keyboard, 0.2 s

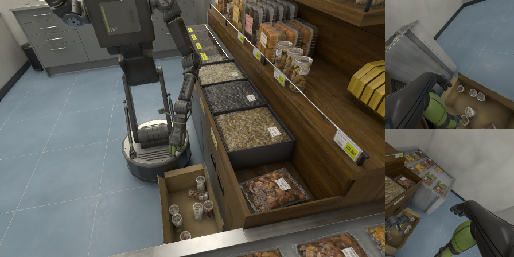R -304 101 891, 0 100 0, 17 0 -99, 96, tips 15 -12 123, 21 106 124, 4 106 125, -13 107 122, -28 104 102. L -149 821 789, -3 100 9, 27 -7 96, 68, tips 15 -5 124, 24 -88 125, 6 -88 125, -10 -40 66, -21 -39 59. Camera 1419, -5 66 75, 100 8 0

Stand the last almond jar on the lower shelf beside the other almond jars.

L> a8 f9 w8 e6 l1
